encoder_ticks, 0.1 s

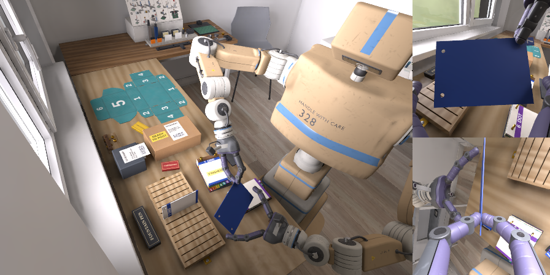R joints 106 45 -101 111 -41 9 -106, 441 -104 247, 22 65 -73, 6 -76 -65, 0, tips 0 -6 146, 0 5 145. L joints 51 20 -51 75 -43 16 139, 486 -33 192, 17 -97 -20, -96 -21 18, 126, tips 0 91 136, 0 -90 136. Torso joints 426. Base. Camera 861 111 914, -52 -45 -72, -70 71 7
3251,2557,894,3316,1580,2153,844,0,0,-6,146,0,5,145,2624,2280,1469,2905,1560,2234,3631,126,0,91,136,0,-90,136,426,0,0,2048

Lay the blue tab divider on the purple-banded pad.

3251,2558,894,3316,1581,2153,844,0,0,21,128,0,-30,119,2654,2225,1446,2824,1551,2253,3622,126,0,91,136,0,-90,136,426,0,0,2048
